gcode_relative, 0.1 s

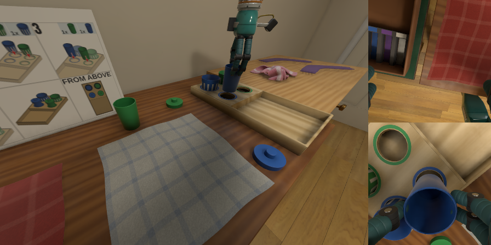R 368 -504 140, 1 0 -100, -65 76 -1, 50, tips 0 -34 145, 12 33 147, -12 33 147. L 338 361 218, 0 0 -100, 0 -100 0, 126, tips 0 75 145, 12 -74 147, -12 -74 147. Base. Head -45 38. Camera 168 -61 259, 56 -56 -62, -71 -71 0

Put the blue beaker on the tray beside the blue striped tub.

T1 G91 G1 X0.8 Y0.8 Z-10.2 A0.0 B0.0 C0.0 S35.1
